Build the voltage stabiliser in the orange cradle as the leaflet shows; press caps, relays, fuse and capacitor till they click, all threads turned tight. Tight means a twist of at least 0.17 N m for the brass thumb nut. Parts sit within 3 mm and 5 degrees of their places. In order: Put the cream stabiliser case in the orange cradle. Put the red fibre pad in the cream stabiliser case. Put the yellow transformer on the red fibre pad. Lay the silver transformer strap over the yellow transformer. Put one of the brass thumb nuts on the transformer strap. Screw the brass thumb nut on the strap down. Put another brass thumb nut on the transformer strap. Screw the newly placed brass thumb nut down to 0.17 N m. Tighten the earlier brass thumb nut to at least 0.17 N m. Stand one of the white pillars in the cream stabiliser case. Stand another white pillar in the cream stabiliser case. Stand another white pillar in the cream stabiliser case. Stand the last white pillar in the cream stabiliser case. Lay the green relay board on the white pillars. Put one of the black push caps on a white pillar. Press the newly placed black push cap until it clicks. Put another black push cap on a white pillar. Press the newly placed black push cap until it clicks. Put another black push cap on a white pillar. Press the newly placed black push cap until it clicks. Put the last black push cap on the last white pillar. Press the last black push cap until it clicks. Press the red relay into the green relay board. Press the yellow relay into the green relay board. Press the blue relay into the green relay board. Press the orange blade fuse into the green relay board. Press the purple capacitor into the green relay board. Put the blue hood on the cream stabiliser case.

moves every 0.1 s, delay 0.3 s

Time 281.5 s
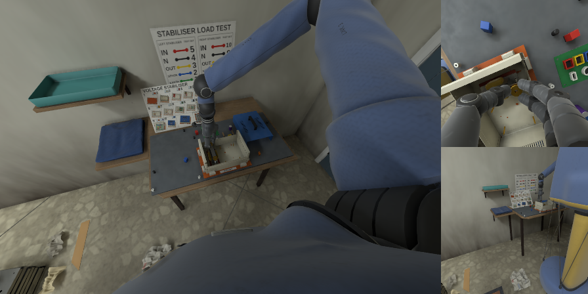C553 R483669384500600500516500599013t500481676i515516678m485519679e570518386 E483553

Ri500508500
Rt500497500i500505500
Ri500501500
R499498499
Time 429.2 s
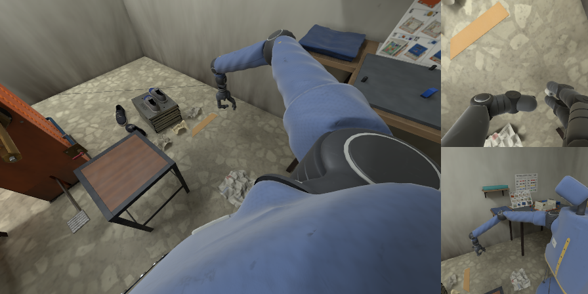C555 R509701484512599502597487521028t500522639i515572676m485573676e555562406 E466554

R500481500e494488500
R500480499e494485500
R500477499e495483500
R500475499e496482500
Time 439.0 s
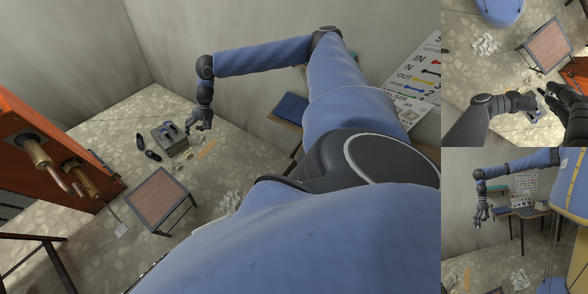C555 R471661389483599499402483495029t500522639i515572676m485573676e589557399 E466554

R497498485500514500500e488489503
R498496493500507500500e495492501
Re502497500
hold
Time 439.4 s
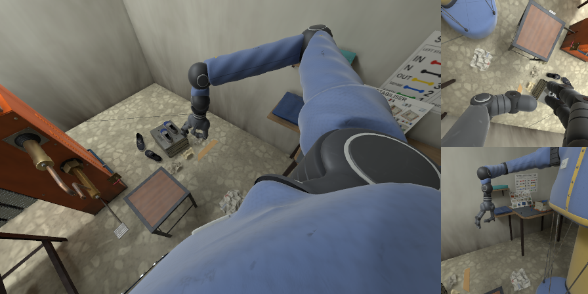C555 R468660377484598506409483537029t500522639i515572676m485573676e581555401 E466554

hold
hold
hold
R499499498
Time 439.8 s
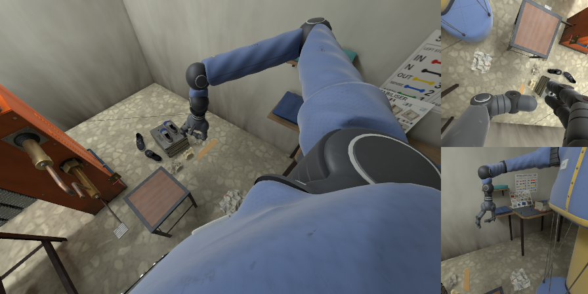C555 R467659376484598507411482542029t500522639i515572676m485573676e579552402 E466554

hold
R499499498
hold
hold
hold
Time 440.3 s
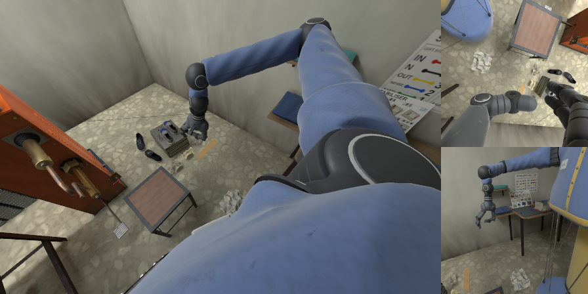C555 R467659376484598507411483542029t500522639i515572676m485573676e579552402 E466554

E514499
E538496
E561494
E567493
E552495
hold
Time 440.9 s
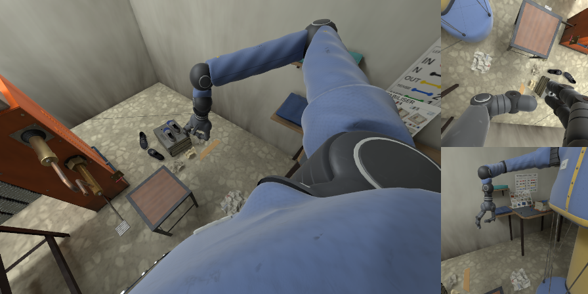C555 R474659377484598508413483547029t500522639i515572676m485573676e587552398 E469554

hold
hold
hold
hold
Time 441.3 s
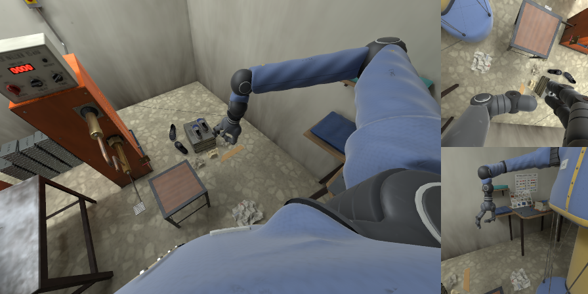C553 R509660378487598511427483566029t500522639i515572676m485573676e624553372 E482553

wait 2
B498498494
B493494482
B487489467
B481484453
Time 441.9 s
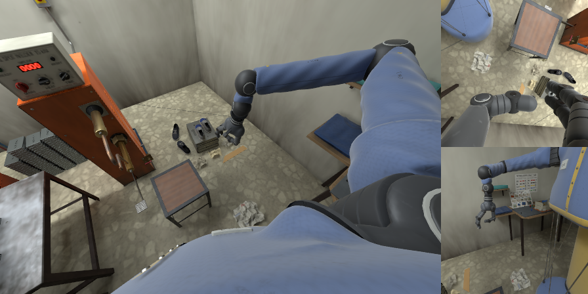C553 R511660378487598511428483567029t500522639i515572676m485573676e626553370 E483553

B476480442
B473477433
B471477428
R497499499 B470476426
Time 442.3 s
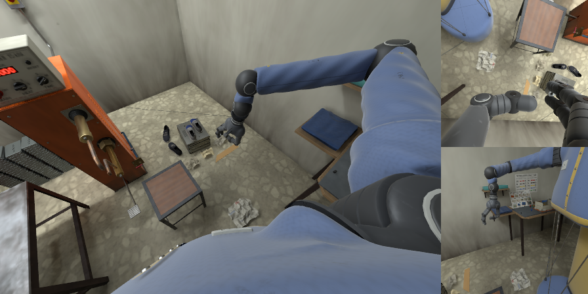C553 R513660377487599511428483567029t500522639i515572676m485573676e628552369 E483553

B471477429
B474479435
B477481444
B482485457
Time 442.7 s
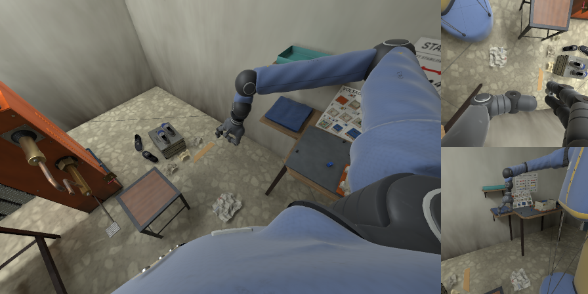C553 R511660378487598511428483567029t500522639i515572676m485573676e626552370 E483553

B488490471
B495495486
B501497492
B506494485
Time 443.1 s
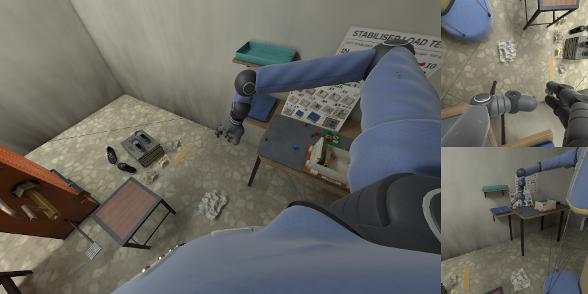C553 R511660378486598511428482567029t500522639i515572676m485573676e624553371 E483553

B510489474
B513484463
B517480452
B520476442
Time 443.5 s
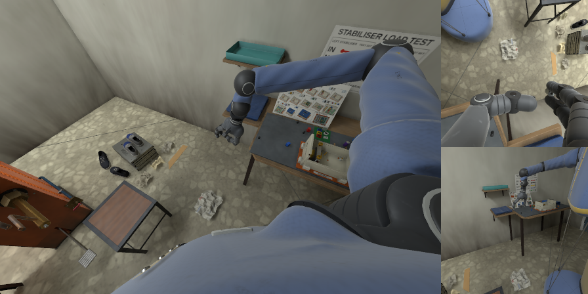C553 R511660378487599511428483567029t500522639i515572676m485573676e626553371 E483553

B522472435
B524469428
B526467423
B526466421
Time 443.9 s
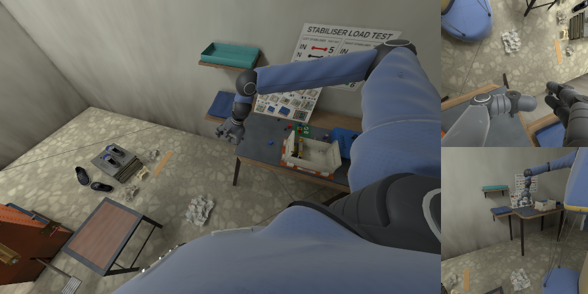C553 R512660378487598511428483567029t500522639i515572676m485573676e627553370 E483553

B526465420
B525466423
B525468425
B524470429
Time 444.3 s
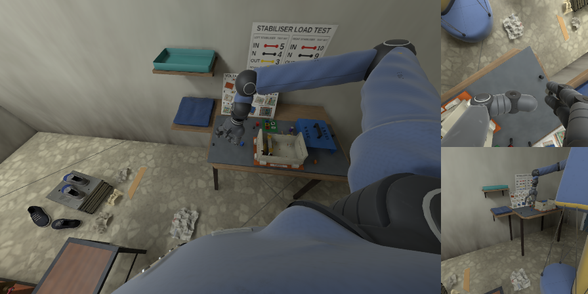C553 R512660378487598511428483567029t500522639i515572676m485573676e627553370 E483553

B521473437
B519476444
B515480454
B512485465
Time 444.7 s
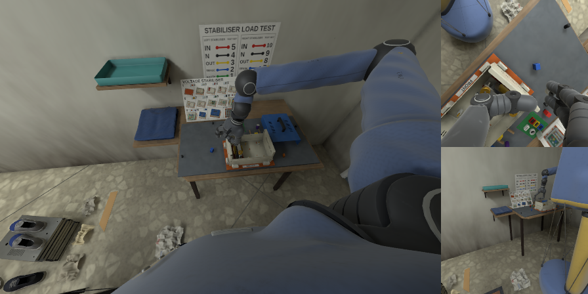C553 R511660378486598511428482567029t500522639i515572676m485573676e626553370 E483553

B508490477
B504496489
hold
hold
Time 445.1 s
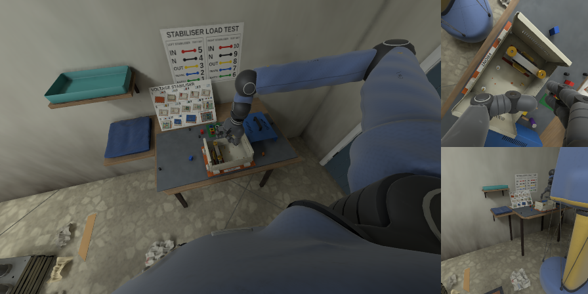C553 R511660377486598511428482567029t500522639i515572676m485573676e625553370 E483553

hold
hold
R505503500
R507509501501501499500
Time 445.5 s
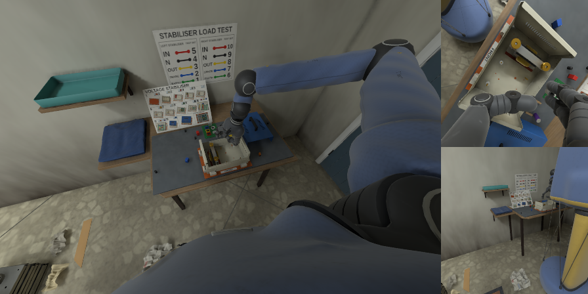C553 R511660378487598511428483567029t500522639i515572676m485573676e626553370 E483553

R505523500
R501536499
R499543499e501524499
R499541499e501523498
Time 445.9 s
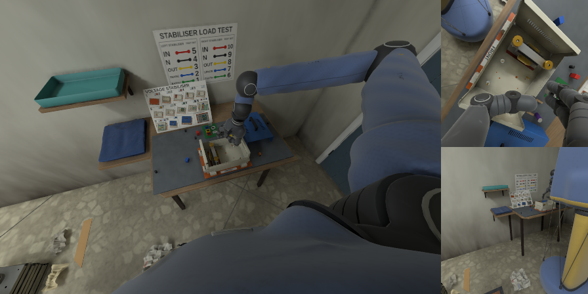C553 R513662378487598512428483567029t500522639i515572676m485573676e627554369 E483553

R499532498e502518498
R500521497
R499509498
R499502498500500501500
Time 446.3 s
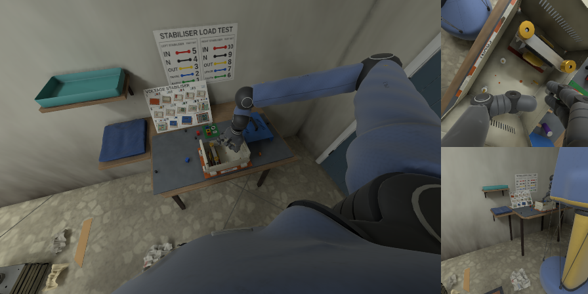C553 R514679379488599512428483567029t500522639i515572676m485573676e625563370 E483553

hold
hold
R499498499
hold
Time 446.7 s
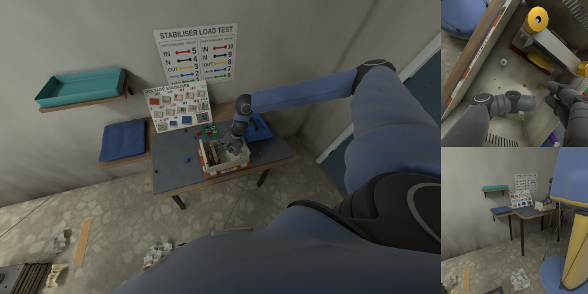C553 R514685378488599512428483567029t500522639i515572676m485573676e625566370 E483553

hold
R500498499
hold
hold
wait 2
